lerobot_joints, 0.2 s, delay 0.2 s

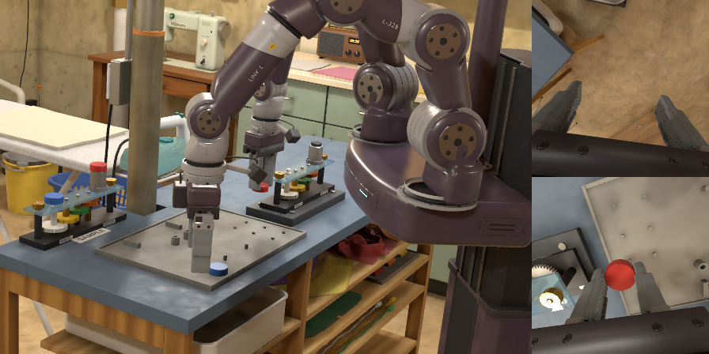R joints 48 18 43 105 0 13 -5, 263 -413 112, 0 0 -100, 68 73 0, 37. L joints 1 16 42 86 0 36 -1, 445 194 180, 0 0 -100, 0 100 0, 94. Torso joints 821. Base. Camera 551 1513 712, -15 -95 -29, -99 13 8
{"right_j1.pos": 48.0, "right_j2.pos": 17.9, "right_j3.pos": 43.5, "right_j4.pos": 105.2, "right_j5.pos": 0.4, "right_j6.pos": 13.2, "right_j7.pos": -5.5, "right_grip.pos": 39, "left_j1.pos": 0.8, "left_j2.pos": 16.0, "left_j3.pos": 41.8, "left_j4.pos": 86.2, "left_j5.pos": 0.0, "left_j6.pos": 36.0, "left_j7.pos": -0.7, "left_grip.pos": 100, "t1.pos": 821.4, "forward.pos": 0.0, "left.pos": 0.0, "turn_left.pos": 0.0}

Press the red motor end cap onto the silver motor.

{"right_j1.pos": 55.7, "right_j2.pos": 14.6, "right_j3.pos": 39.6, "right_j4.pos": 105.8, "right_j5.pos": -0.5, "right_j6.pos": 20.2, "right_j7.pos": 4.8, "right_grip.pos": 29, "left_j1.pos": 0.8, "left_j2.pos": 16.1, "left_j3.pos": 41.8, "left_j4.pos": 86.2, "left_j5.pos": 0.0, "left_j6.pos": 36.0, "left_j7.pos": -0.8, "left_grip.pos": 100, "t1.pos": 821.4, "forward.pos": -0.1, "left.pos": 0.2, "turn_left.pos": 0.0}
